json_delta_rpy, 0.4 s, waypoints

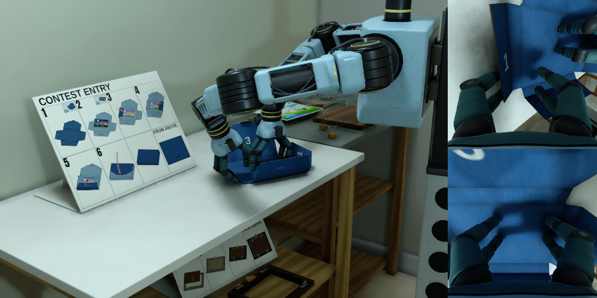R 402 -104 794, 0 0 -100, -63 -78 0, 70, tips 18 -43 129, 19 43 129, -19 43 129, -19 -43 129. L 442 41 810, -28 -35 -89, -57 -69 45, 44, tips 19 30 131, 19 -31 131, -19 -30 131, -19 30 131. Base. Camera -155 1505 1394, 38 -87 -31, -92 -40 -1

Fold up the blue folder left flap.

{"right": {"position": {"x": -0.7, "y": -0.8, "z": -8.1}, "rotation": {"roll": -0.1, "pitch": 0.2, "yaw": -0.1}, "grip": 0.60, "thumb": {"thumb_x": -0.4, "thumb_y": 0.3, "thumb_z": 0.2}, "index": {"index_x": 0.0, "index_y": -1.6, "index_z": 0.7}, "middle": {"middle_x": 0.0, "middle_y": -3.0, "middle_z": 0.8}, "ring": {"ring_x": 0.0, "ring_y": 1.0, "ring_z": -0.4}}, "left": {"position": {"x": -9.4, "y": -8.5, "z": 12.0}, "rotation": {"roll": 0.8, "pitch": 0.0, "yaw": -0.1}, "thumb": {"thumb_x": 0.0, "thumb_y": 0.1, "thumb_z": 0.0}, "index": {"index_x": 0.0, "index_y": 0.1, "index_z": -0.1}, "middle": {"middle_x": 0.0, "middle_y": 0.3, "middle_z": 0.0}, "ring": {"ring_x": 0.0, "ring_y": 0.1, "ring_z": -0.1}}, "base": {"forward": -0.3, "left": 0.3, "turn_left": 0.0}}
